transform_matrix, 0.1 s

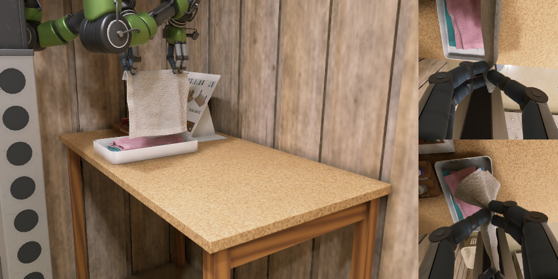R 416 -93 1098, 0 -1 -100, -16 -99 1, 0, tips 0 -7 142, 12 9 145, -12 10 145. L 258 -67 1096, 0 1 -100, -16 -99 -1, 0, tips 0 7 141, 12 -9 145, -12 -9 144. Base. Camera -425 -1172 1167, 66 72 -22, 74 -68 1
right matrix: 0.988 -0.157 -0.004 0.416 -0.157 -0.987 -0.014 -0.093 -0.001 0.015 -1.000 1.098; gripper: 0.000; thumb: 0.000 -0.007 0.142; index: 0.012 0.009 0.145; middle: -0.012 0.010 0.145
left matrix: 0.988 -0.156 0.001 0.258 -0.156 -0.988 0.010 -0.067 0.000 -0.010 -1.000 1.096; gripper: 0.000; thumb: 0.000 0.007 0.141; index: 0.012 -0.009 0.145; middle: -0.012 -0.009 0.144
base: 0.000 0.000 0.000

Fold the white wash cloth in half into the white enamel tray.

right matrix: 0.988 -0.157 0.001 0.420 -0.157 -0.988 0.005 -0.068 0.000 -0.005 -1.000 1.098; thumb: 0.000 0.010 0.133; index: 0.012 -0.006 0.138; middle: -0.012 -0.006 0.137
left matrix: 0.988 -0.156 0.006 0.261 -0.156 -0.987 0.029 -0.043 0.001 -0.030 -1.000 1.095; thumb: 0.000 -0.009 0.133; index: 0.012 0.006 0.138; middle: -0.012 0.006 0.137
